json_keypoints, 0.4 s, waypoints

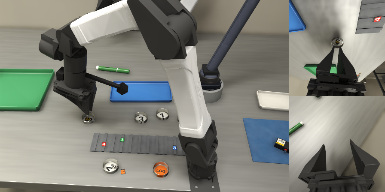R 366 -302 120, 60 20 -77, 66 -67 34, 75. L 366 124 42, 17 -8 -98, 35 94 -1, 15. Camera 205 731 617, 0 -76 -65, -100 0 0
{"right": {"points": [293.8, -326.1, 212.8, 335.2, -270.4, 104.0, 397.6, -334.2, 136.5]}, "left": {"points": [345.4, 133.0, 160.1, 372.2, 140.1, 42.1, 360.1, 107.3, 42.5]}}

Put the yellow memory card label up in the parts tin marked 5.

{"right": {"points": [293.8, -326.0, 212.8, 335.1, -270.3, 104.0, 397.6, -334.0, 136.5]}, "left": {"points": [317.2, 149.0, 180.4, 356.5, 172.3, 63.3, 330.8, 102.3, 64.5]}}
